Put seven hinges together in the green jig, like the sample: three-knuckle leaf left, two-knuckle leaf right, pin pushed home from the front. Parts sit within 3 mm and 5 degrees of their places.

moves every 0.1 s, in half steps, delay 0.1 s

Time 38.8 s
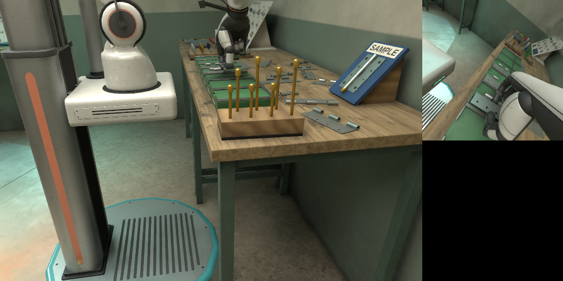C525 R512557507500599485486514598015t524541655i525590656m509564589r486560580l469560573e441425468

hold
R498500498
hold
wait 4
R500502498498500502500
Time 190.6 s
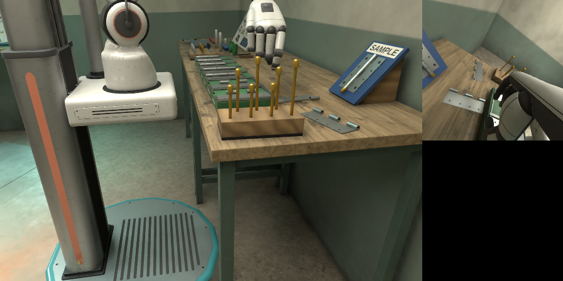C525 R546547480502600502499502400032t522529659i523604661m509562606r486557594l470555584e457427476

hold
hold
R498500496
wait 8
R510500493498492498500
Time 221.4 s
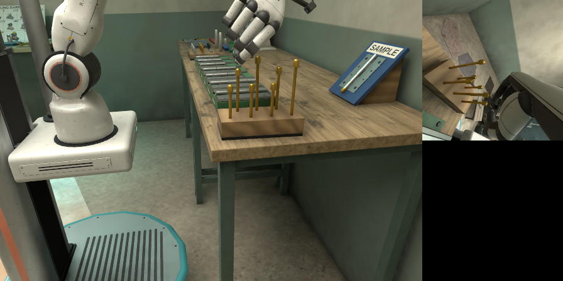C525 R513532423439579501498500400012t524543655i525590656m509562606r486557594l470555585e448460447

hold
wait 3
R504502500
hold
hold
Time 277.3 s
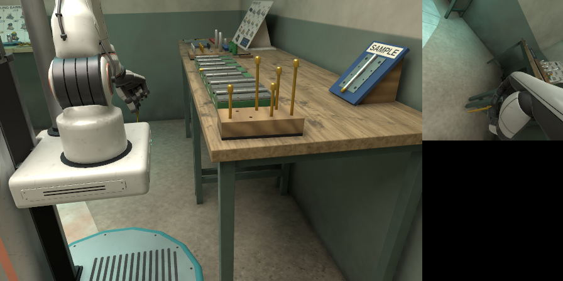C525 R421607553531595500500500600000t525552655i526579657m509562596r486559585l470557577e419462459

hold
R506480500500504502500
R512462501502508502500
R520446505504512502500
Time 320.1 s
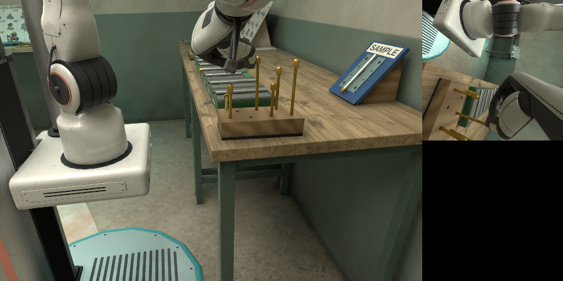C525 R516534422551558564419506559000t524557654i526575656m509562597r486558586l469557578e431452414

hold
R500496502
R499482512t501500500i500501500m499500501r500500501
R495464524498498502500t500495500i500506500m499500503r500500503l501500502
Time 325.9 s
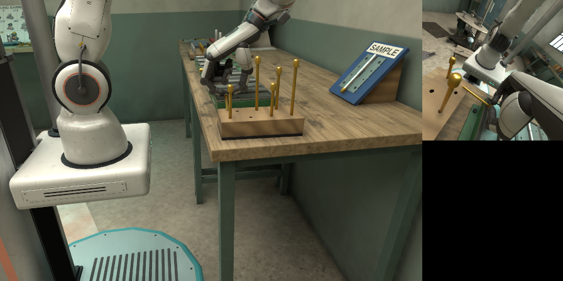C525 R510560448500600500400500496000t525553654i526582656m509562605r486557593l470556584e453456425

R498466492m500500495r500500496
R497462488t500502502i500498502m500500503r500500503l501499503
R499460482t500502502i500497502r500500504l500499504
R501458478t500503501
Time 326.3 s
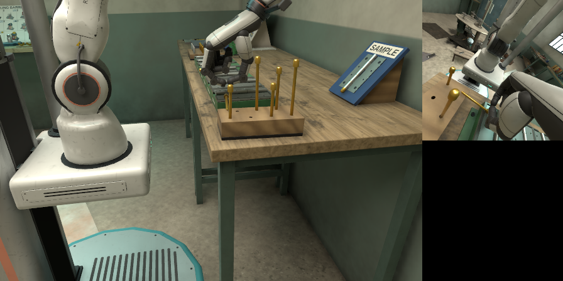C525 R510552446501600500400501496000t525555654i526578657m509561602r486557592l470556583e450455424

R499458474t500504500i501496500
R499470476t500501499i501498498
R499486488t500503498i501495497m500501497r500501496l501501497
Rt500502499i500497498m500500495r500500496l501501496
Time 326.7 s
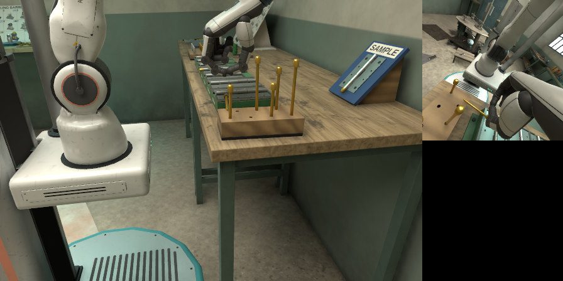C525 R510544441501600501400501496000t525557654i527575657m509562604r486557593l470556584e447454422

Ri500497499r500500496
R498502502500500500500i500498499r500500498
R499512510t500497500i500503500m500500501r500500501l500500501
R497524518500502500500t500492501i499509500m499500503r500500503l500500502
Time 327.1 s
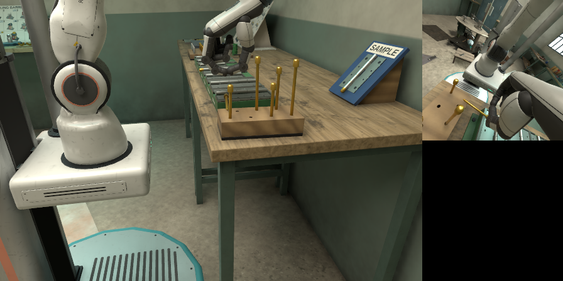C525 R510545442500600500400500496000t525557654i527575657m509561600r486557589l470556581e447454422

R497532524t500490500i499512500l500500503
R497536522500502500500t500492500m500500503r500500503
R497542516i499504500m500500503l500499502
R497544510
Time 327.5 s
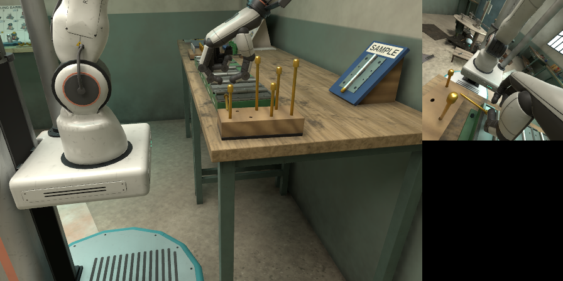C525 R510553447500600499400500498006t524547655i526587657m509561604r486557593l470556584e450455424

R498538504
R498530498l501500500
R498522498
R498516498
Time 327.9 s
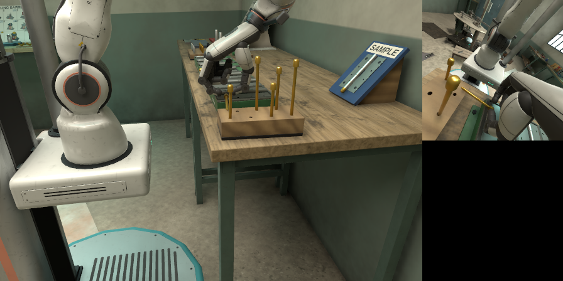C525 R510561448500600499400500498007t524546655i525587657m509561605r486557594l470556585e453456425

R500506498502500500500
hold
R500502498
hold
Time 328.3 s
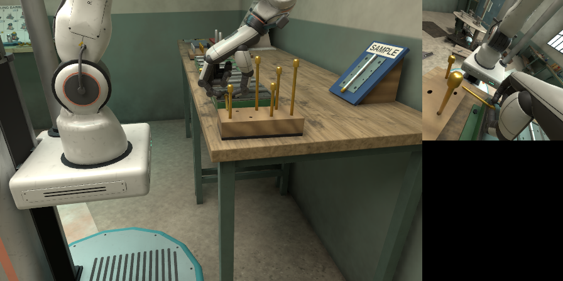C525 R510562448499600500400499498006t524546654i525587656m509561605r486557594l470556585e454456425

hold
hold
Ri500501501
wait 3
R502502500t500503500i500498501
Rt500505500i500496501
hold
Rt500503500i500495500
Rt500503500i500495500
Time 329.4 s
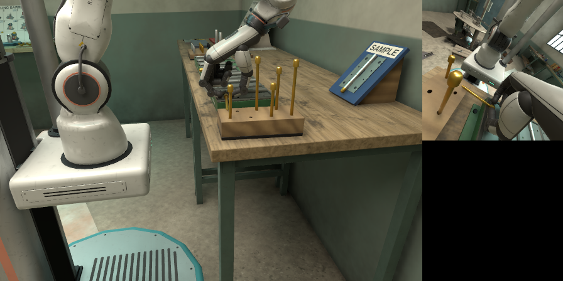C525 R510562448499600500400499498001t525550654i526584657m509561605r486557594l470556585e454456425

Ri501495500
Rt500498500i500499499
Rt500500499i500497498m500501498r500500498l500500498
Rt500501499i500497498m500499495r500500496l501500496
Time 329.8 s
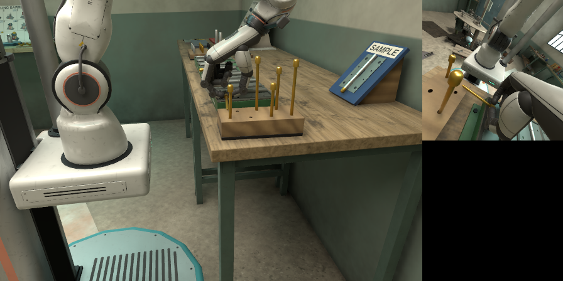C525 R510562448500600500400500498000t525552654i526581657m509561605r486557594l470556585e454456425

R500496498t500503500m500500495r500500496
R500492498i500497499m500500495r500500496l501501496
R500488498t500503499m500500495r500500496l501501496
R498484498t500503498i500497499m500500496r500500496
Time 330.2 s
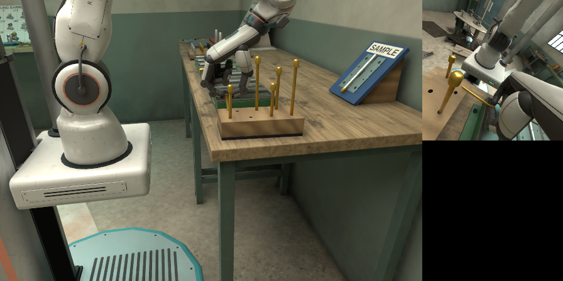C525 R510561448500600500400500498000t525552654i526580656m509562600r486557589l470556580e454456425

R498478496m500500496r500501496l500501497
R500470494m500501496r499501497l500501497
R500464492r499501497
R499462488t501503499m500501497r499502498l500501498
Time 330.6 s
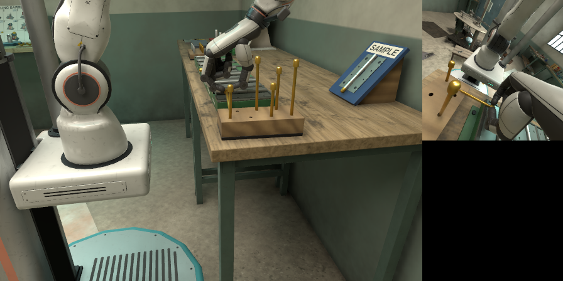C525 R510557448500600500400500498000t524552654i526580656m509562594r486558584l470558576e452456424

R499458482
R499456476
R498458472t501504499r500501499
R498462468
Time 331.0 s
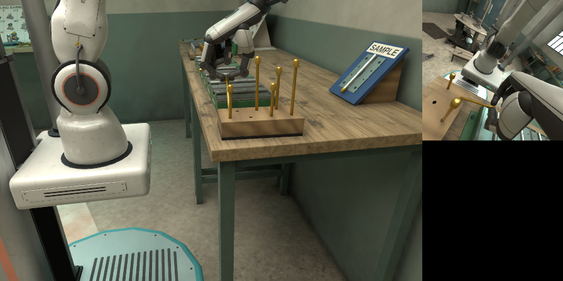C525 R510548444500600501400500498000t525552654i526580656m509563591r486559582l469559574e448455423

R498468468
R500472466
R500480470
R498482472
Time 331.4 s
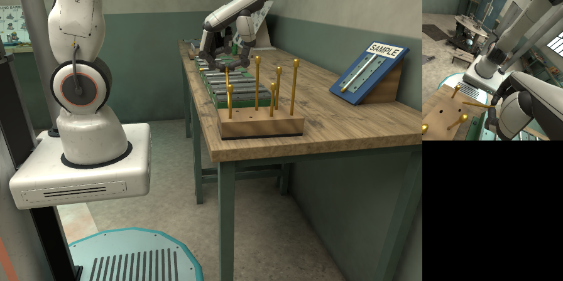C525 R510540437500600501400500498000t525553654i526580657m509563591r486560582l469559574e445454420

R499484480
R499482488
R500480494
R500478496
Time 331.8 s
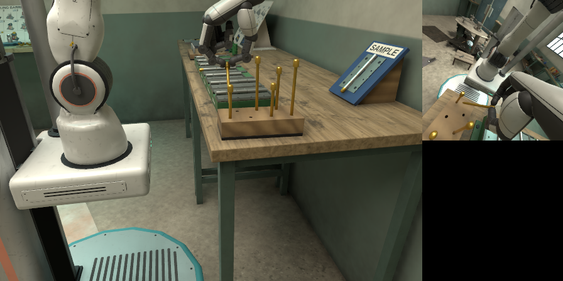C525 R510537433500600501400500498000t525553654i526580657m509563591r486560582l469559574e444454420

R498478498
R498478498
R500480498
R500484500
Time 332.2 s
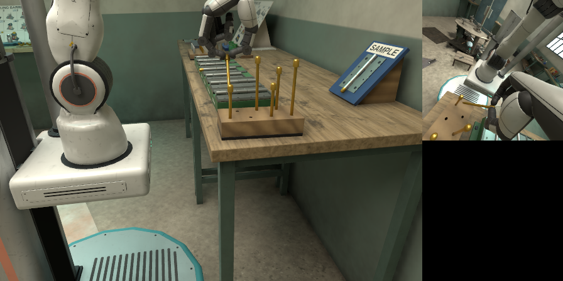C525 R510532433500600500400500498000t525553654i526580657m509563591r486560582l469559574e443453420

R498492500
hold
hold
hold
hold
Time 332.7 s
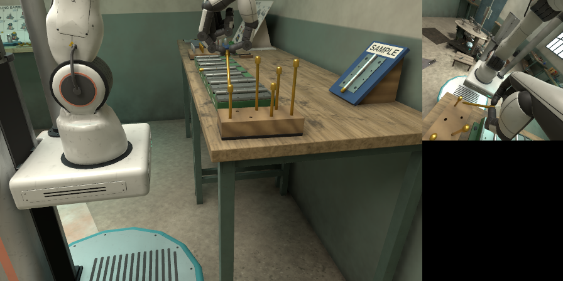C525 R510530433500600500400500498000t525553654i526580657m509563591r486560582l469559574e443453420

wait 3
R502484496508506498500
R502470492516514495500
R503464482522518493500
R505470478526520493500
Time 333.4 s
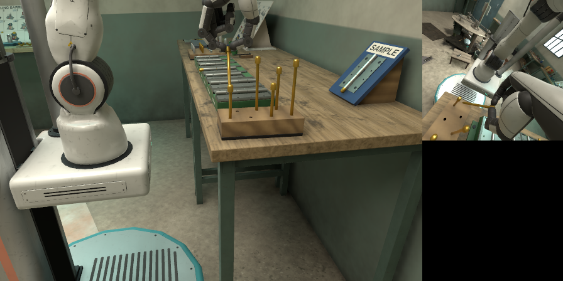C525 R510527432502600506400502503000t525553654i526580657m509563591r486560582l469559574e441453419

R505478476528522492500
R505486476528522492500
R505492478528522492500
R503496478527522490500
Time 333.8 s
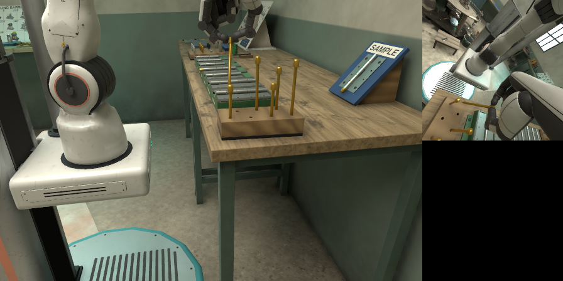C525 R512522429510596525402505520000t525553654i526580657m509563591r486560582l469559574e437452416

R503500478527522490500
R503506478527522490500
R503512478528522492500
R503518478528522492500
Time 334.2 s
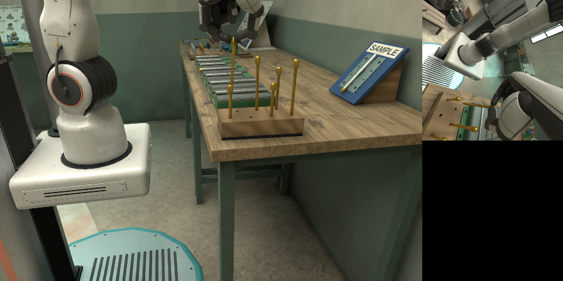C525 R514522425522588542407505537000t525552654i526580657m509563591r486560582l469559574e433452415

R503526478527522490500
R501534480526520491500
R501536484520516493500
R501536488516514495500
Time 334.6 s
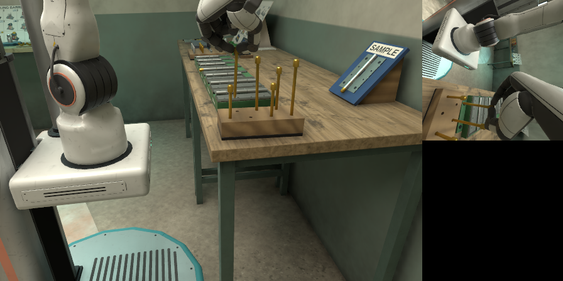C525 R515528421536575556416500554000t525552654i526580657m509563591r486560582l469559574e433452414

R500528492510510497500
R498520496
R500510498
hold
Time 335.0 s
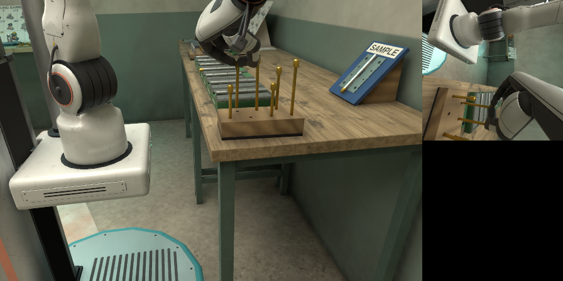C525 R516533419540570559419498558000t525552654i526580657m509563591r486560582l469559574e434452413

R498498500500500500500
hold
hold
hold
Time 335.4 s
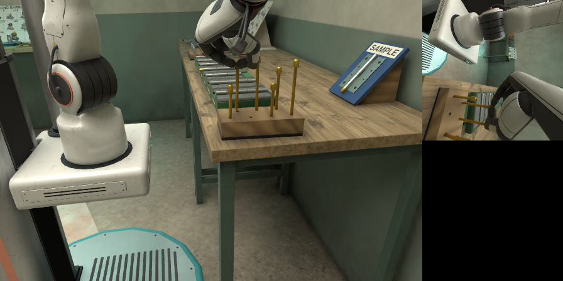C525 R516533419540570559419498558000t525552654i526580657m509563591r486560582l469559574e434452413

hold
hold
R500500502
hold
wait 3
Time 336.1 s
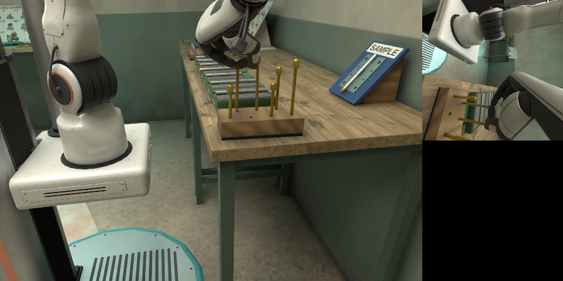C525 R516533420540570559419498558000t525552654i526580657m509563591r486560582l469559574e434452413

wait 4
R502500504
R505500510
R503502510
R500504506
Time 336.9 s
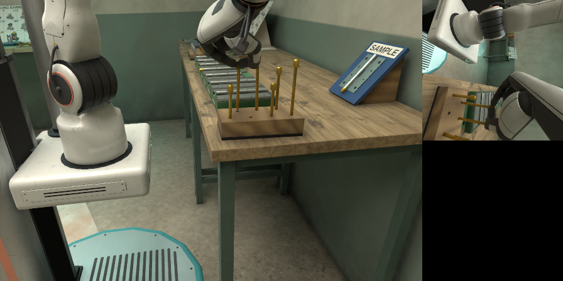C525 R517533421540570559419498558000t525552654i526580657m509563591r486560582l469559574e434452413

R498504506
R500504506
R500504506
R500504504
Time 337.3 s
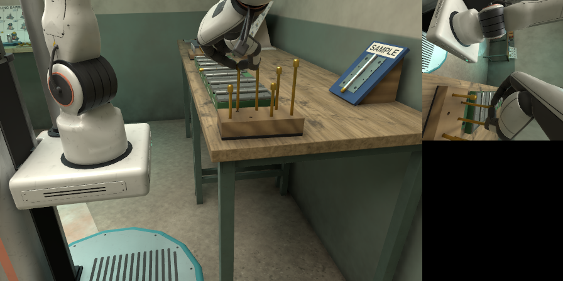C525 R517535422540570559419498558000t525552654i526580657m509563591r486560582l469559574e434452413

R498504502
R498504502
hold
hold
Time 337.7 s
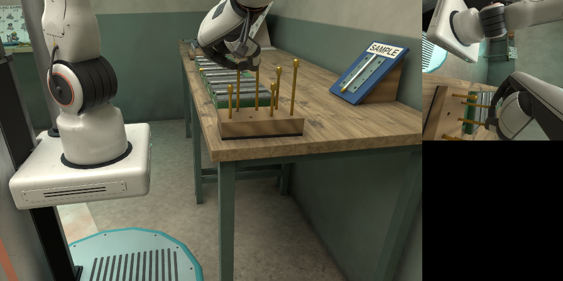C525 R516535423540570559419498558000t525553654i526580657m509563591r486560582l469559574e434452413

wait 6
R500498500
R500496498
hold
R498498496
R498500496
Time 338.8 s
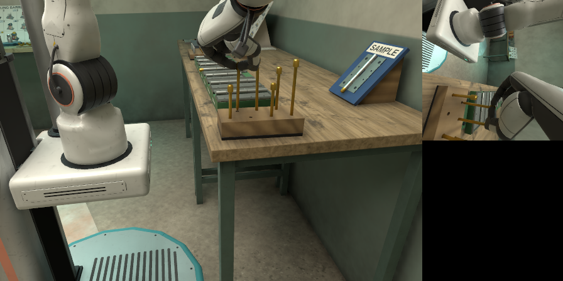C525 R517535423540570559419498558000t525553654i526580657m509563591r486560582l469559574e434452413

R498502498
R500506500
R500506500
hold
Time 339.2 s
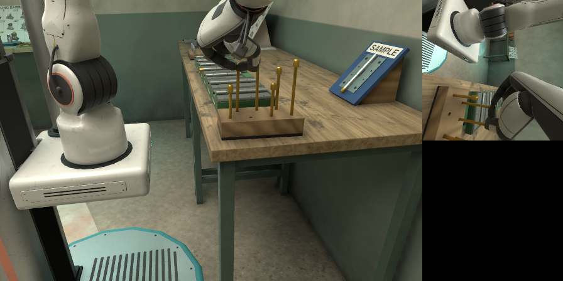C525 R516536422540570559419498558000t525553654i526580657m509563591r486560582l469559574e434452413

hold
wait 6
R500502500
R500506500
R498508500
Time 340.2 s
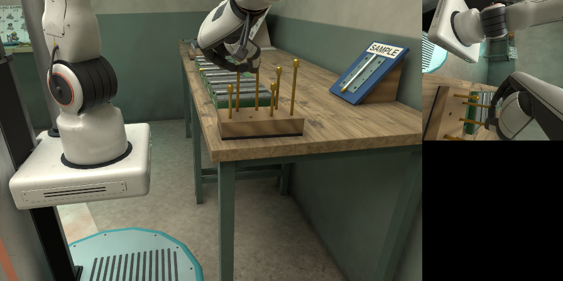C525 R516536422540570559419498558000t525553654i526580657m509563591r486560582l469559574e435452413

R498510500
R498512500
R500516500
R500518500
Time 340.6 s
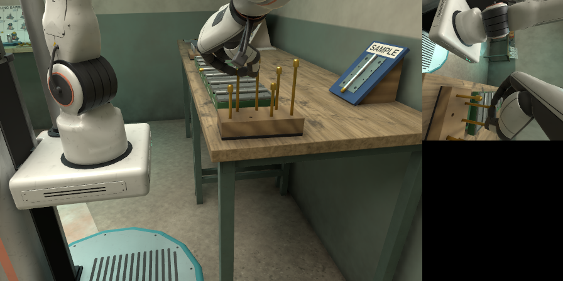C525 R516539422540570559419498558000t525553654i526580657m509563591r486560582l469559574e436453412

R500518500
R498516500
R498514500
R498508500
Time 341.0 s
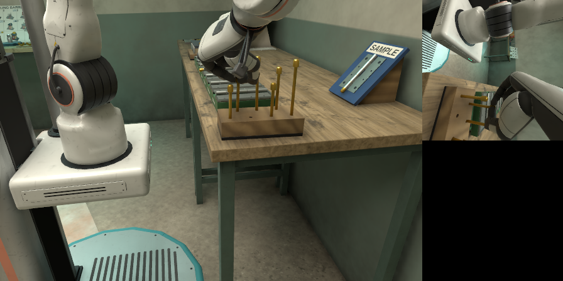C525 R516543422540570559419498558000t525553654i526580657m509563591r486560582l469559574e437453412

R500504498
hold
hold
R498498500t500504497i501497499
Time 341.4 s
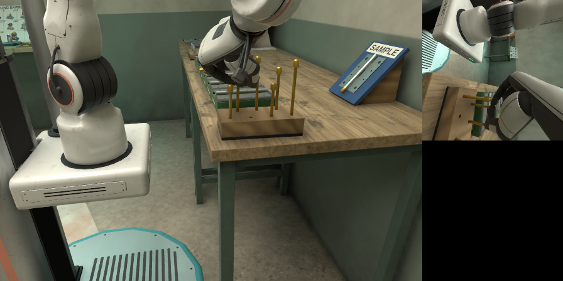C525 R517544422540570559419498558000t525553654i526580657m509563591r486560582l469559574e438453411

hold
Rt500503498
Rt500501500i500499500
R500500500t500499501i499500500
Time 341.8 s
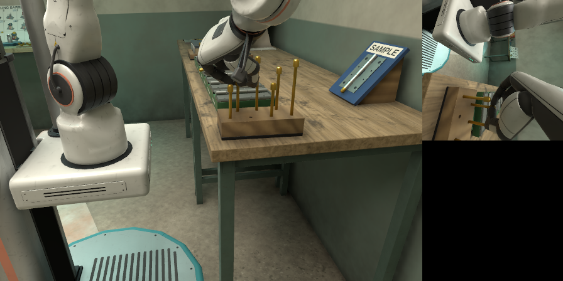C525 R516544422540570559419498558000t525553654i526580657m509563591r486560582l469559574e437453412

Rt500498501i499501500
Rt500498500i499503499
Rt500496500i499504500m500500502r500500501l500500501
Rt500492500i499509500m500499507r500498506l500498505
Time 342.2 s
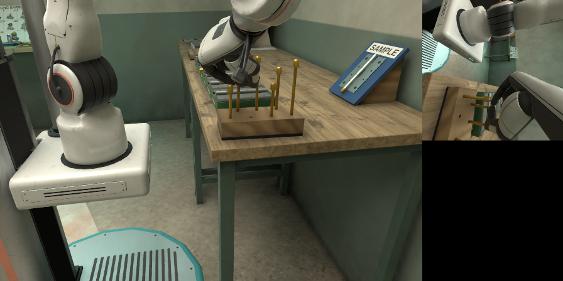C525 R516544422540570559419498558000t525551655i526581657m509563591r486560582l469559574e437453412

Ri499507500m500499510r500499506l500499505
Rm500500509r500499504l500500505
Rm500500507r500500503l500500504
Rm500500503r500500503l500500502
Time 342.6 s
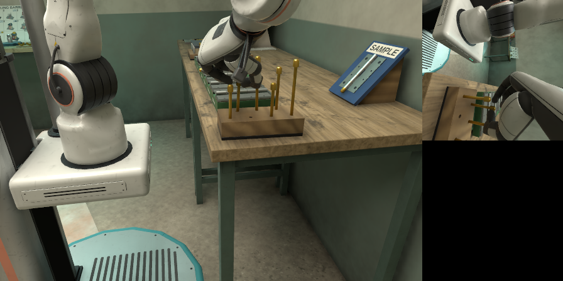C525 R516544422540570559419498558011t525544655i525590657m509562601r486558587l469557579e437453412

Rm500500503r500500503l501500502
R498498500r500500503l501500502
R498492500r500500503
R500482500r500499502l500499501
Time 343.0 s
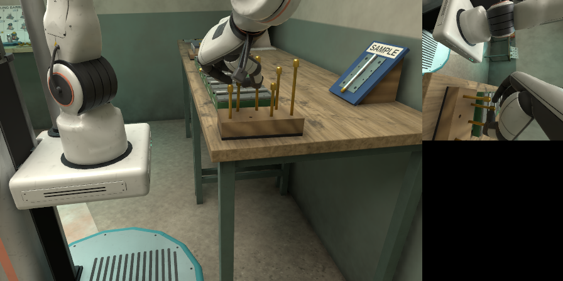C525 R516544422540570559419498558012t525543655i525590657m509562605r486558592l469557583e437453412

R500470500r500499502
R500466500l501499501
R500476500l501499501
hold
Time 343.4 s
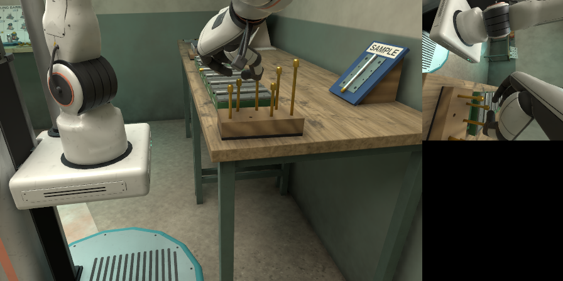C525 R516539422540570559419498558012t525543655i525590657m509562605r486557594l469556584e435452413

hold
hold
R480498503498488496500
R460498506494476494500
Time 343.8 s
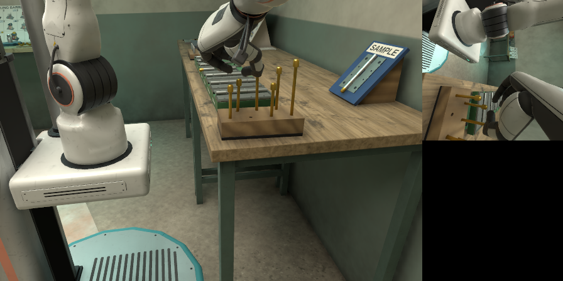C525 R516538422540570559419498558012t525543655i525590657m509562605r486557594l470556584e435452413

R440504507489464491500
R426512506487452489500
R416518505485438487500
R414520505483426487500
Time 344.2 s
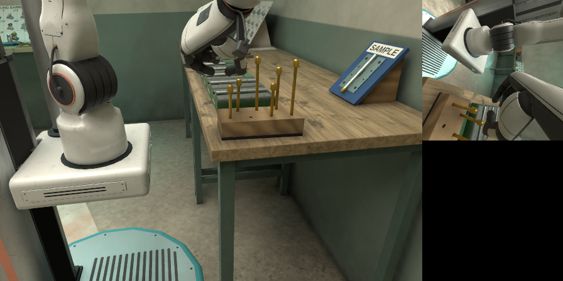C525 R504539424530572563407508536012t525543655i525590657m509562605r486557594l470556584e429452416

R426518502483420489500
R446514499485416491500
R470508496488414495500
R486502495488414499500
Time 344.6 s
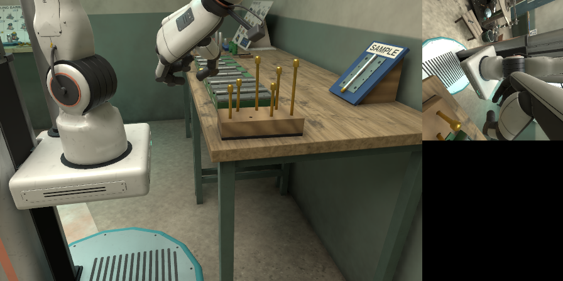C525 R487543424502577563404520479012t525543655i525590657m509562605r486557594l470556584e421452418

R506496496488412501500
R522492497488414503500
R546486499488414505500
R566480504488416507500
